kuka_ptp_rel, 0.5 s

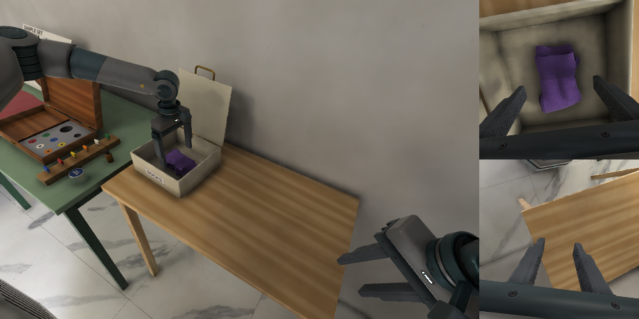R joints 112 73 -102 129 -76 73 -105, 476 -300 982, 14 32 -94, 33 88 35, 49. L joints 100 51 -111 102 -87 75 -40, 604 324 851, 1 0 -100, -100 -1 -1, 115. Torso joints 637. Base. Camera 193 -191 1405, 64 38 -67, 57 -82 8

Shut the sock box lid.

R: PTP_REL {A1 0.01, A2 -0.05, A3 0.01, A4 -0.07, A5 0.04, A6 0.03, A7 -0.02}
L: PTP_REL {A1 11.22, A2 0.63, A3 4.13, A4 0.34, A5 3.20, A6 6.70, A7 -0.21}
L: GRIP(74.1)
